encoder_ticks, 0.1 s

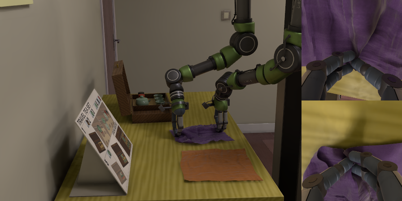R joints 10 -10 81 41 -79 74, 370 -203 27, 0 0 -100, -9 -100 0, 0, tips 0 -7 146, 12 4 147, -12 5 147. L joints -73 0 71 25 -36 142, 179 -185 27, 0 0 -100, -9 -100 0, 0, tips 0 8 145, 12 -3 146, -12 -4 146. Torso joints 829. Base. Camera 907 1259 619, -26 -92 -27, -96 28 -3
2167,1938,2971,2512,1149,2891,0,0,-7,146,12,4,147,-12,5,147,1222,2048,2859,2334,1640,3658,0,0,8,145,12,-3,146,-12,-4,146,829,0,0,2048

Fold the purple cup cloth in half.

2167,1921,3036,2507,1112,2922,0,0,10,137,12,-8,141,-12,-8,141,1221,2031,2926,2307,1594,3692,0,0,-7,138,12,8,141,-12,7,141,829,0,0,2048
